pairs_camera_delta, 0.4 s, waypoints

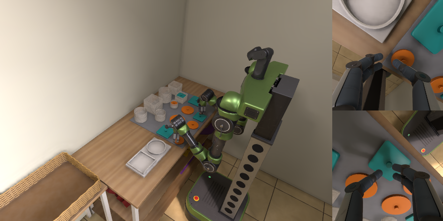R 293 10 1832, -6 78 63, 18 63 -76, 21, tips 0 -20 146, 12 18 147, -12 18 146. L 71 203 1549, -4 78 62, 8 -62 78, 21, tips 0 19 145, 12 -18 147, -12 -18 146. Base. Camera 2009, 5 -78 -63

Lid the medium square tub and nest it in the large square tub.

R: position x=+0 y=+30 z=+22 rotation rx=-0.4 ry=+0.2 rz=-0.2 grip=-1 thumb thumb_x=+0 thumb_y=+0 thumb_z=+0 index index_x=+0 index_y=+0 index_z=+0 middle middle_x=+0 middle_y=+0 middle_z=+0 | L: position x=+0 y=+0 z=+0 grip=-1 thumb thumb_x=+0 thumb_y=-1 thumb_z=+0 index index_x=+0 index_y=+0 index_z=+0 middle middle_x=+0 middle_y=+0 middle_z=+0
